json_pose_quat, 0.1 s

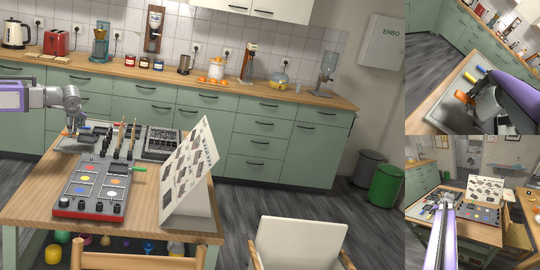R 570 211 928, 0 0 -100, 26 96 0, 10, tips 14 34 121, 25 58 122, 5 61 121, -8 28 65, -17 31 57. Base. Camera 496 -1395 1580, 36 87 -34, 93 -33 17
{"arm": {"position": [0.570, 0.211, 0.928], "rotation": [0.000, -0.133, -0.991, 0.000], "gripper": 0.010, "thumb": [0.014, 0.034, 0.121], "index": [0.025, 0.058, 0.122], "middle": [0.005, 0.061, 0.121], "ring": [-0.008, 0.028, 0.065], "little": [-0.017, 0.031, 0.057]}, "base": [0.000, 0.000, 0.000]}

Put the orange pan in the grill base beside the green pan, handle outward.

{"arm": {"position": [0.575, 0.202, 0.959], "rotation": [0.000, -0.168, -0.986, 0.001], "gripper": 0.000, "thumb": [0.019, 0.060, 0.109], "index": [0.021, 0.044, 0.117], "middle": [0.005, 0.051, 0.117], "ring": [-0.008, 0.028, 0.064], "little": [-0.016, 0.030, 0.058]}}
